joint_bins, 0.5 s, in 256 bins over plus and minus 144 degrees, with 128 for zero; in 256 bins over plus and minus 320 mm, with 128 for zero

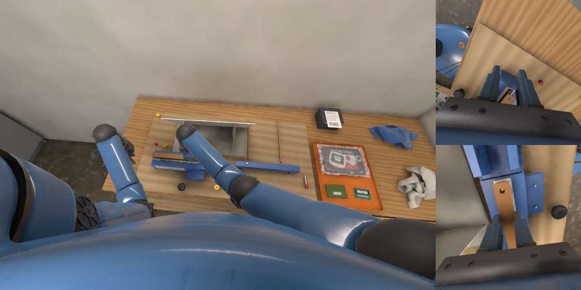R joints -46 29 57 0 -86 -44, 445 158 925, 0 0 -100, -100 1 0, 24. L joints 35 5 98 0 -103 -105, 396 437 962, 0 0 -100, 94 34 0, 31. Torso joints 843. Base. Camera 95 6 1749, 46 4 -89, 9 -100 0

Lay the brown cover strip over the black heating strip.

128 129 126 128 130 127 0 128 128 128 128 128 128 83 128 128 128 128
